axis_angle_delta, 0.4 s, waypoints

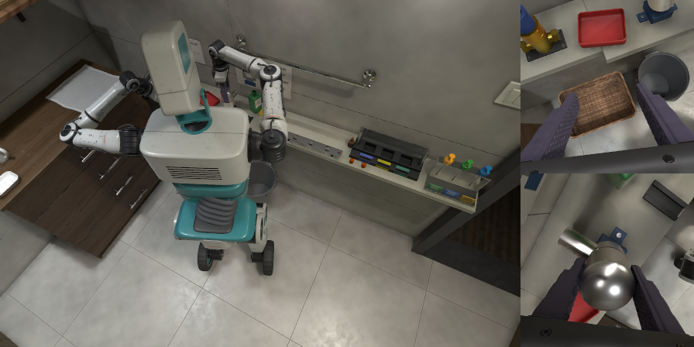R 542 20 102, 0 0 -100, -100 -3 0, 58. L 445 259 148, 43 -31 -85, -59 -81 0, 75. Base. Camera -532 -294 1111, 52 9 -85, 8 -99 -6

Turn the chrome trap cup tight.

right position: 0.0 0.1 0.0; rotation: 0.01 -0.01 -1.00 15.8; gripper: 5.0
left position: 0.0 0.0 0.0
base: 0.0 0.0 0.0
